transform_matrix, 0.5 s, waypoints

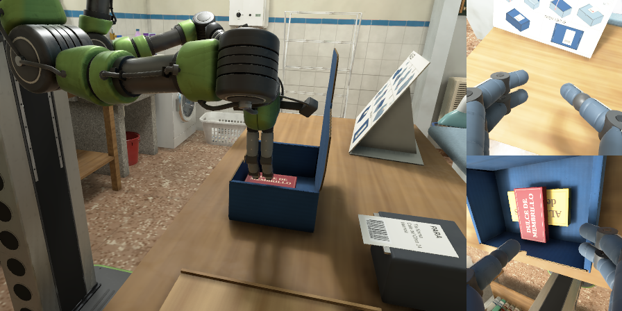R 585 -165 987, 3 46 -89, 4 -89 -46, 64, tips 0 -35 145, 12 46 148, -12 46 148. L 488 339 1064, 83 18 -54, 21 -98 -1, 34, tips 0 26 146, 12 -25 147, -12 -25 146. Base. Camera 666 -734 1206, -22 90 -37, 97 25 3
right matrix: 0.999 0.036 0.033 0.585 0.017 -0.889 0.457 -0.165 0.046 -0.456 -0.889 0.987; gripper: 0.064; thumb: 0.000 -0.035 0.145; index: 0.012 0.046 0.148; middle: -0.012 0.046 0.148
left matrix: 0.525 0.207 0.826 0.488 0.106 -0.978 0.178 0.339 0.844 -0.006 -0.536 1.064; gripper: 0.034; thumb: 0.000 0.026 0.146; index: 0.012 -0.025 0.147; middle: -0.012 -0.025 0.146
base: 0.000 0.000 0.000

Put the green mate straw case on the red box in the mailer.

right matrix: 0.639 0.491 0.592 0.578 0.507 -0.848 0.156 -0.274 0.579 0.200 -0.791 1.000; gripper: 0.053; thumb: 0.000 -0.036 0.146; index: 0.012 0.035 0.147; middle: -0.012 0.035 0.147
left matrix: 0.523 0.207 0.827 0.486 0.106 -0.978 0.178 0.340 0.846 -0.005 -0.533 1.064; gripper: 0.035; thumb: 0.000 0.026 0.145; middle: -0.012 -0.025 0.147
base: -0.001 0.001 0.001
